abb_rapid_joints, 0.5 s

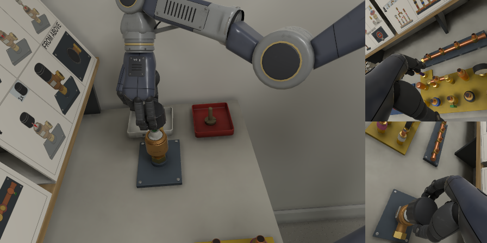R joints 38 59 20 40 9 -107 -108, 485 -517 175, -8 -15 -98, 46 87 -17, 49, tips 15 15 124, 24 79 125, 6 79 125, -10 43 56, -22 42 51. L joints -71 35 31 104 -40 -98 21, 425 -52 263, 0 0 -100, -100 0 0, 96, tips 15 12 123, 21 -106 124, 4 -106 125, -13 -107 122, -28 -104 102. Torso joints 672. Base. Camera 582 4 591, -23 -73 -65, -94 35 -6
T_ROB_R: MoveAbsJ [37.9,59.1,20.0,40.4,8.6,-107.2,-107.7], vmax, fine, tool0;
T_ROB_R: g_MoveTo 49.3;
T_ROB_R: Set_thumb [15.3,14.6,124.4];
T_ROB_R: Set_index [24.1,79.0,125.2];
T_ROB_R: Set_middle [6.2,78.8,125.2];
T_ROB_R: Set_ring [-10.0,43.0,55.9];
T_ROB_R: Set_little [-21.9,42.2,50.7];
T_ROB_L: MoveAbsJ [-71.0,34.6,30.8,104.0,-40.2,-98.4,21.1], vmax, fine, tool0;
T_ROB_L: g_MoveTo 96.0;
T_ROB_L: Set_thumb [15.0,12.0,123.1];
T_ROB_L: Set_index [21.1,-105.7,124.2];
T_ROB_L: Set_middle [4.0,-106.2,125.3];
T_ROB_L: Set_ring [-12.5,-106.9,121.5];
T_ROB_L: Set_little [-28.2,-104.4,102.2];
Set_torso [672.4];
Set_base [0.0,0.0,0.0];

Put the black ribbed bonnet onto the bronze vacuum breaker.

T_ROB_R: MoveAbsJ [39.0,59.4,19.6,37.2,8.4,-104.7,-109.3], vmax, fine, tool0;
T_ROB_R: g_MoveTo 34.4;
T_ROB_R: Set_thumb [17.2,46.5,116.3];
T_ROB_R: Set_index [22.5,61.8,122.1];
T_ROB_R: Set_middle [5.9,60.5,120.2];
T_ROB_R: Set_ring [-10.2,43.2,55.8];
T_ROB_R: Set_little [-21.2,41.3,51.3];
Set_base [0.1,0.0,0.0];
